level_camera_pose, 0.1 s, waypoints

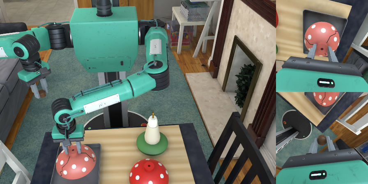R -402 614 801, 0 100 1, -55 1 -84, 31. L -268 783 642, 0 100 0, -100 0 -7, 39. Base. Camera 908, -1 61 79, 100 1 0
R400654450500600501445501416031 L433696411500600500400500493039 B500500500

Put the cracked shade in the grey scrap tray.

R400653450500600502445502416000 L433702411500600499400500493029 B501500500
